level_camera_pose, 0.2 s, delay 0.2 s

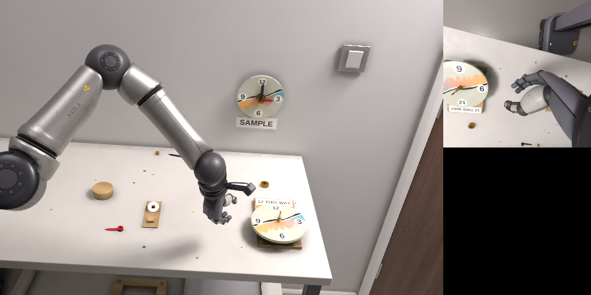R 66 706 823, 50 52 69, -41 84 -35, 29, tips 13 22 104, 21 64 106, 5 63 106, -8 34 55. Base. Camera 830, 3 54 84, 100 -6 0
R516677456550552569459584465029t500500500i500500500m500500500r500500500 B500500500

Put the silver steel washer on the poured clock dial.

R499678465546572552431566470029t500500501
